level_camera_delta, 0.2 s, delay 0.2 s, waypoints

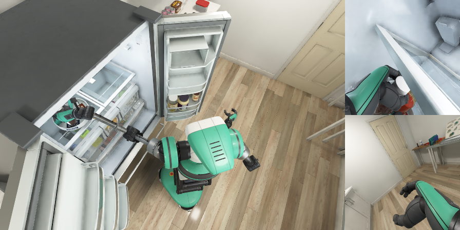R 569 1384 827, -14 42 89, 99 0 15, 54, tips 15 12 124, 24 81 125, 7 82 125, -10 40 66, -21 39 60. L -638 942 553, -68 33 66, 70 0 72, 22, tips 14 -26 123, 24 -60 124, 5 -65 124, -10 -44 56, -22 -41 51. Base. Camera 1615, 4 87 49, 100 -4 0

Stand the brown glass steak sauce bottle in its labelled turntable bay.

R501500500501499500500t500501500m500500500l500500500 L491529507499500499486t501475492i498510497m500511495r500501501l501501502 B500500500
